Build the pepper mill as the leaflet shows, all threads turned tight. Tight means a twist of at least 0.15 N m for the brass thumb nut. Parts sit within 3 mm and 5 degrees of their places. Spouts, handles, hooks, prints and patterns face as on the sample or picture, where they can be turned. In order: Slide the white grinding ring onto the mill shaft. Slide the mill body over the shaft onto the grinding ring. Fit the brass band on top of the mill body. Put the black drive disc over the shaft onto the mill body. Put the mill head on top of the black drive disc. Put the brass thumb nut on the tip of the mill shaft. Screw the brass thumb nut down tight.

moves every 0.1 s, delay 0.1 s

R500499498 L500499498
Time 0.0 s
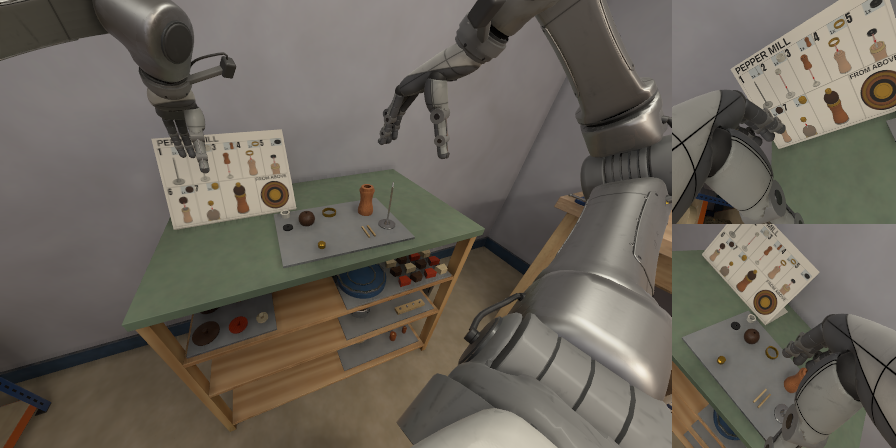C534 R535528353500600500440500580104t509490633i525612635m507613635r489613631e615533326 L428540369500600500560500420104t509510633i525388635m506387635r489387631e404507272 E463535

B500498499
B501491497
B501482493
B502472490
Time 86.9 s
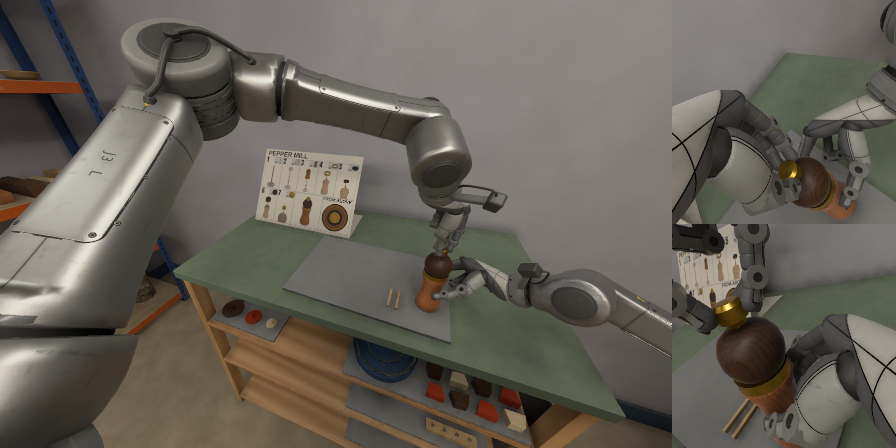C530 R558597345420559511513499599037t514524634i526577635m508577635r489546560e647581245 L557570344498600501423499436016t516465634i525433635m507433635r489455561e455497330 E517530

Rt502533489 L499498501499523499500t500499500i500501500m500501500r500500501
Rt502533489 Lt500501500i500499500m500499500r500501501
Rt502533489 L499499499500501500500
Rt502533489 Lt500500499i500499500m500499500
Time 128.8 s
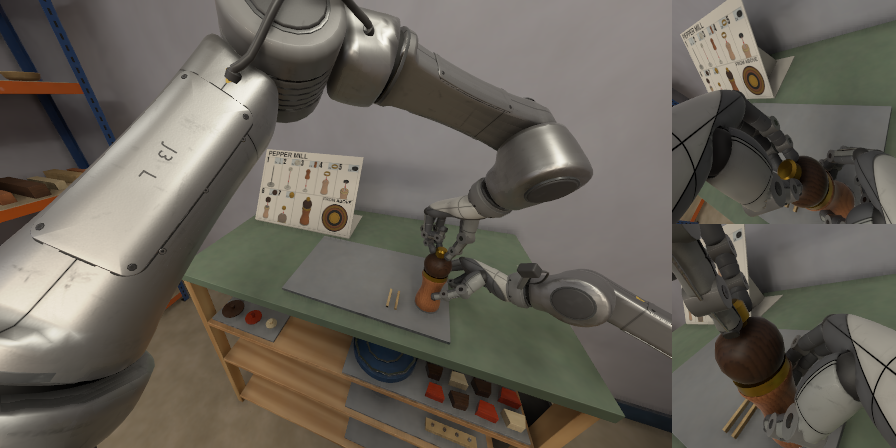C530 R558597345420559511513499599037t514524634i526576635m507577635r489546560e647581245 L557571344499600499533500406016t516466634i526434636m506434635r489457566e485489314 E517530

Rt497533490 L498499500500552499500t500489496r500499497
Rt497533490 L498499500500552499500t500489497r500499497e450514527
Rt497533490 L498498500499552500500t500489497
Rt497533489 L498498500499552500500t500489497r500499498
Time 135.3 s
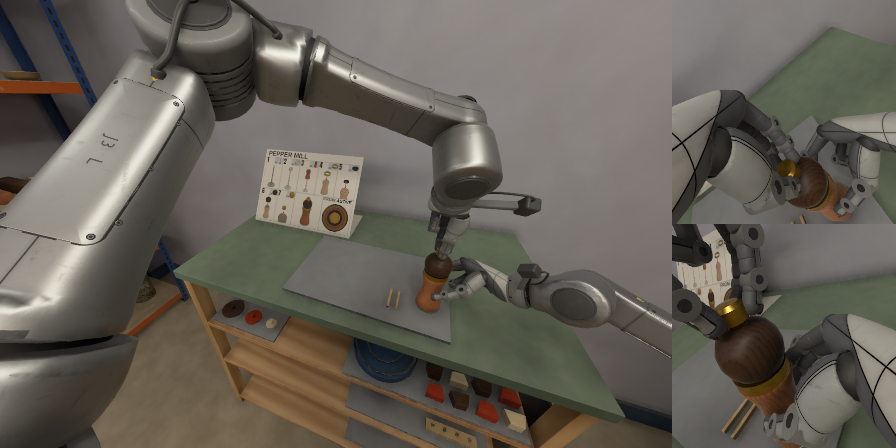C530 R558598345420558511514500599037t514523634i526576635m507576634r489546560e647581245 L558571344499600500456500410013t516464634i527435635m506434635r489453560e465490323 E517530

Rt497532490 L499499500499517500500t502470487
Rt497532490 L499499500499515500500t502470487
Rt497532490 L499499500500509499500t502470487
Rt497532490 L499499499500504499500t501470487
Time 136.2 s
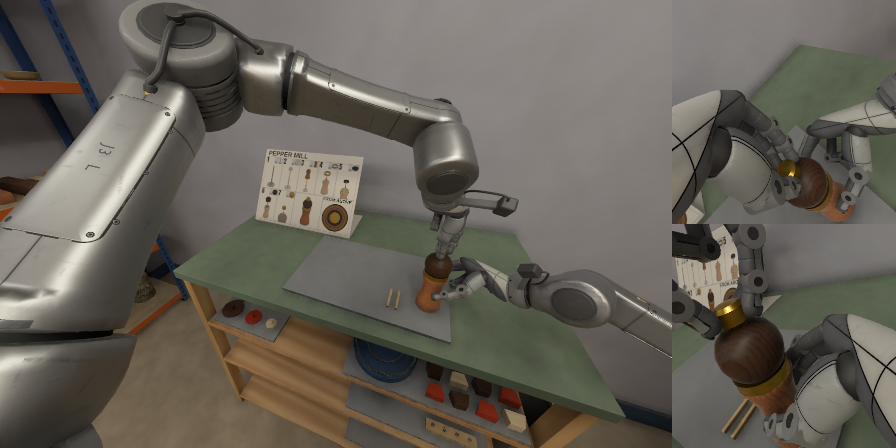C530 R558598345420558511514500599037t514523634i526576635m507576634r489546560e647581245 L558571344500600500438500422014t516465634i526435635m506434635r489453560e458494327 E517530

Rt497532490 Lt500500499
Rt497532490 Lt500499500i500499500m500499500
Rt497532490 Lt500499500i500499500m500499500
Rt497533490 Lt500502500i500496500m500496500
Rt497533490 Lt499507500i500493500m501492500r500502504
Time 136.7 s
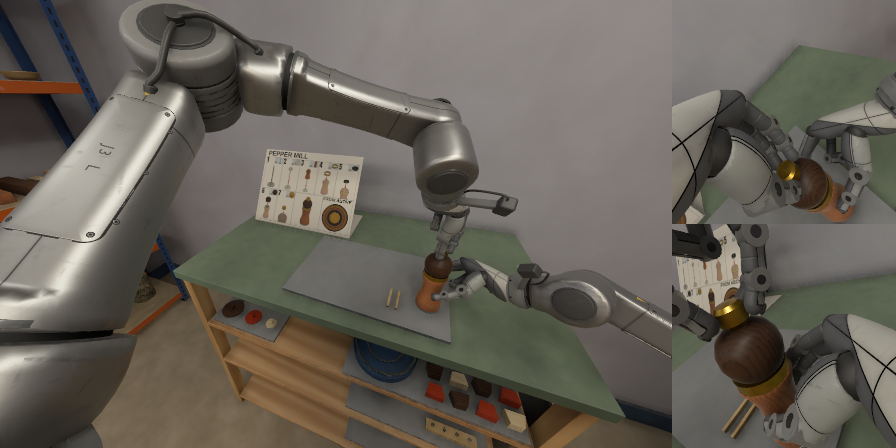C530 R558598345420558511513500599037t514523634i526576635m508576634r489546560e647581245 L558571344500600500437500422019t516467634i526433635m506431636r489453560e458494327 E517530

Rt497532490 Lt498511500i499490500m501490500r500501505
Rt497532490 Lt498510500i499490500m501490500r500501506
Rt497532490 Lm500495500r500501506
Rt497533490 Lm500498500r500501505
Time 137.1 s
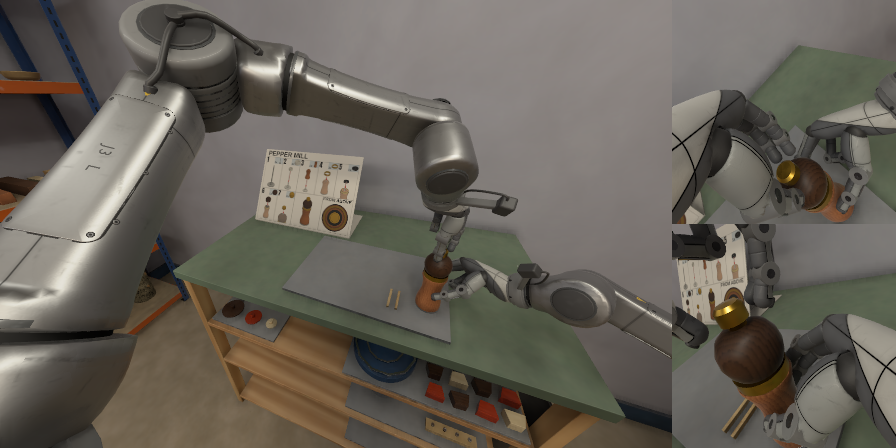C530 R558598345420558511513500599037t514523634i526576635m508576634r489546560e647581245 L558571344500600500437500422040t514477634i526422635m507421636r489455565e458494327 E517530

Rt497533490 Lr500501504
Rt497532490
Rt497532490
Rt498533490
R498503499t498533490
Rt498532490
R498502499t498520495i499490498m499491498
R498501499t500503500i500498500m500498500
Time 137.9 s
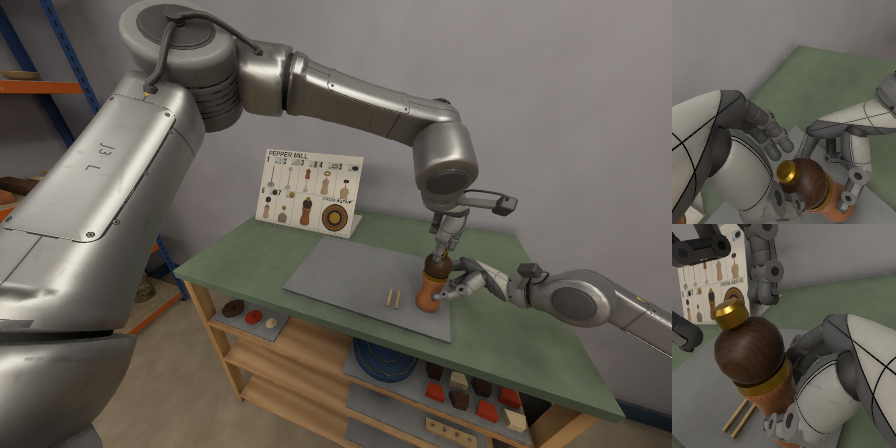C530 R558597345420559511513500599037t514523634i527576635m507577635r489546560e647581245 L558571344500600500437500422045t514480634i525419635m506419636r489456571e458494327 E517530

R498500499t500499500i500501500m500501500 L499496499
R498499499 L499488499
Ri500501500m500501500 L495480499
Rt500500499i500501500 L486476499500501500500
R498498499t500497500i500504500m500504500 L475478500
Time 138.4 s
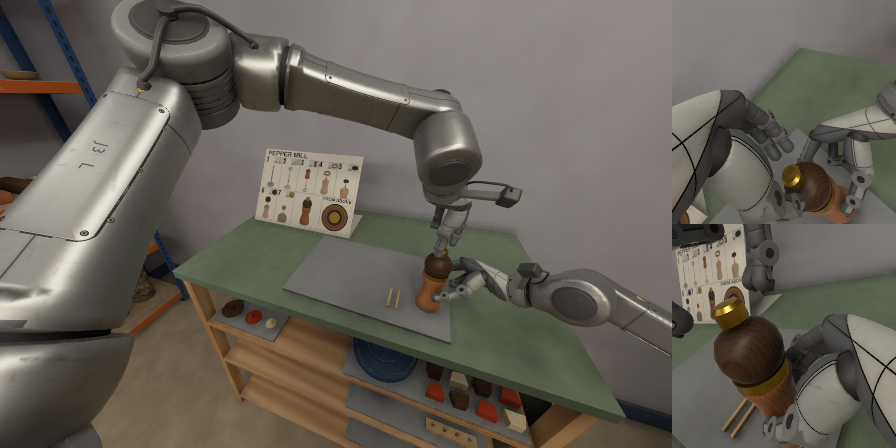C530 R558598344420559511513500599041t514521634i527578635m508579635r489546560e647581245 L557567344500600500437500422045t514480634i525419635m506419636r489456571e456492326 E517530

Rt499493500i499509500m500508500r500498505 L463482501500502500500e464495497
R501498499t499491500i499510500m499511500 L455486501500502500500
R509497498t499493500i499508500r500499507 L452488500500503501500
R518496497r500499506 L456490500
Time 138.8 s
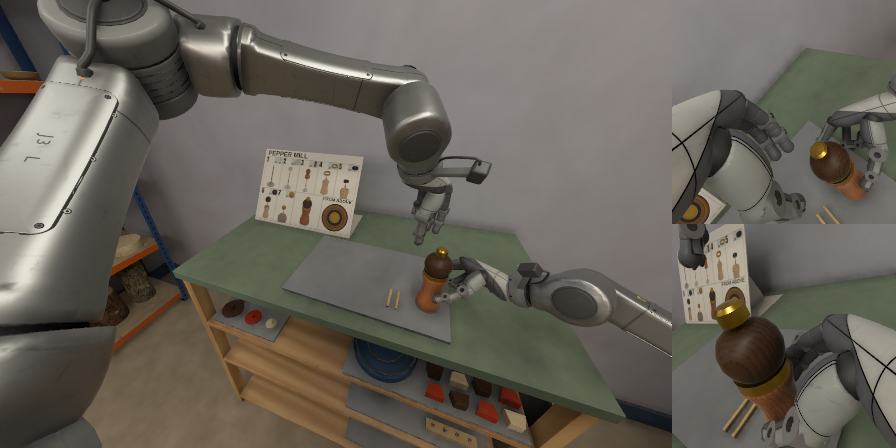C530 R558597344420559511513500599056t513515634i526587635m507587635r489544564e647581245 L544559344500600500435500424045t514480634i525419635m507419636r489456571e442490324 E517530

R522495496r500499505 L465492500499502501500
R525492496 L477494500
R530485496r500500502 L488497500
R532481496 L496499499500500500500
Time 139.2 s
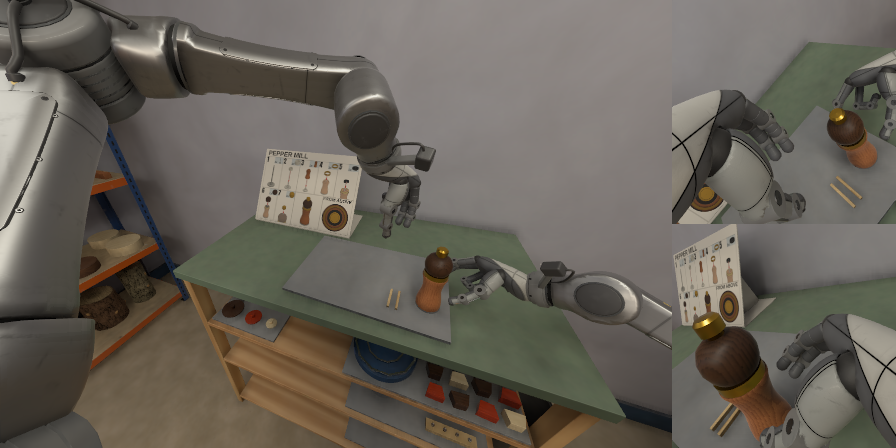C530 R567595343420559511513500599064t512511634i526590635m507591635r489543570e649580239 L530556345500600500433500426045t514480634i525419635m507419636r489456571e427491323 E517530

R529480495
R521484496
R510491498
hold
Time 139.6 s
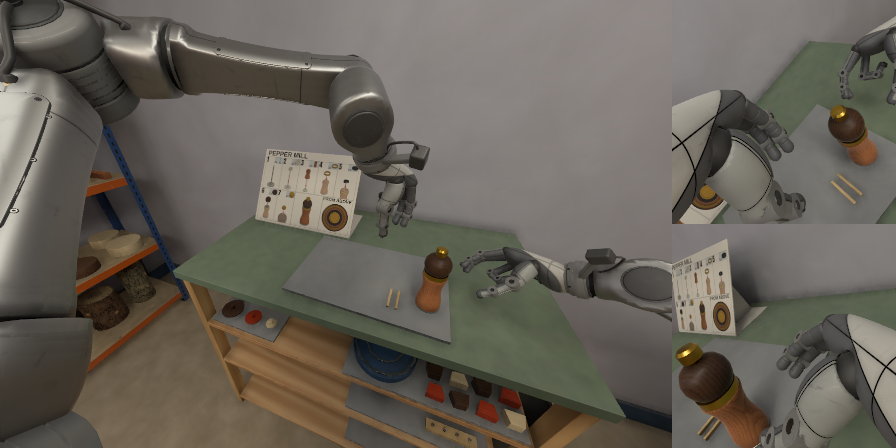C530 R579588342420559511513500599064t512511634i526590635m507591635r489543571e651578233 L529556345500600500433500426045t514480634i525419635m507419636r489456571e425492323 E517530

hold
hold
hold
hold
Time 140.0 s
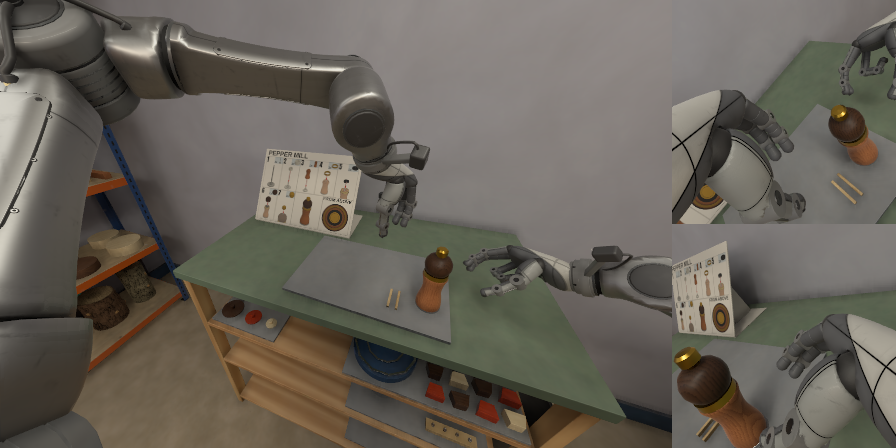C530 R580587342420559511513500599064t512511634i526590635m507591635r489543571e651577233 L529556345500600500433499426045t514480634i525419635m507419636r489456571e426492323 E517530

hold
hold
hold
hold
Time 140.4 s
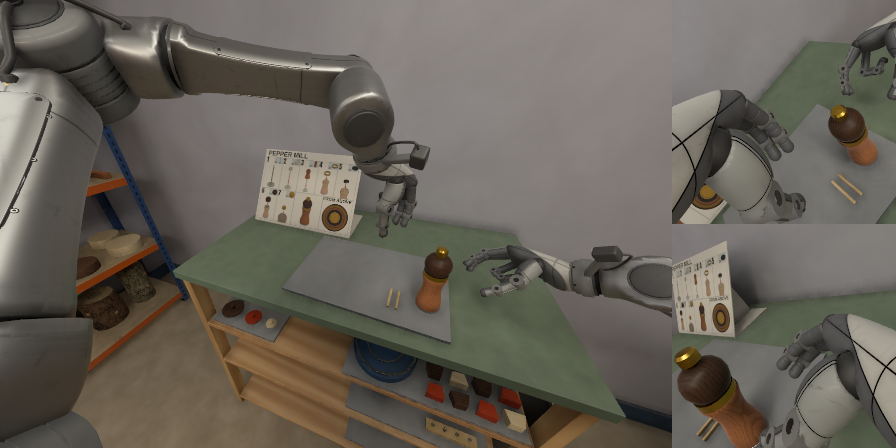C530 R580587342420559511513500599064t512511634i526590635m507591635r489543571e651577233 L529556345500600500433500426045t514480634i525419635m507419636r489456571e426492323 E517530

hold
hold
hold
hold
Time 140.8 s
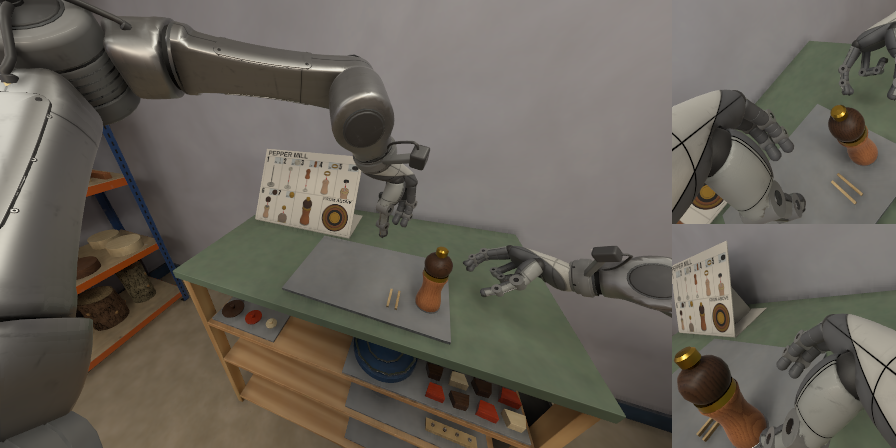C530 R580587342420559511513500599064t512511634i526590635m507591635r489543571e651577233 L529556345500600500433500426045t514480634i525419635m507419636r489456571e426492323 E517530

done
